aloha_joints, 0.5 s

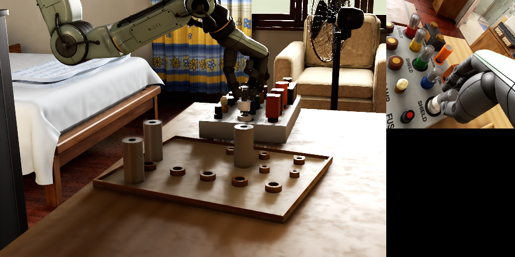R joints 0 13 102 24 -86 -38, 612 102 124, 0 1 -100, 73 68 1, 17, tips 20 36 148, 31 73 150, 8 72 150, -13 52 67. Torso joints 737. Camera 911 -1252 433, -29 91 -28, 95 30 -2
[-0.008, 0.227, 1.776, 0.423, -1.498, -0.659, 0.15, 0.020, 0.036, 0.148, 0.031, 0.073, 0.150, 0.008, 0.072, 0.150, -0.013, 0.052, 0.067, 0.737]

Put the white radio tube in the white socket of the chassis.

[-0.019, 0.213, 1.774, 0.398, -1.465, -0.673, 0.02, 0.020, 0.056, 0.142, 0.030, 0.064, 0.147, 0.007, 0.061, 0.145, -0.013, 0.052, 0.067, 0.737]
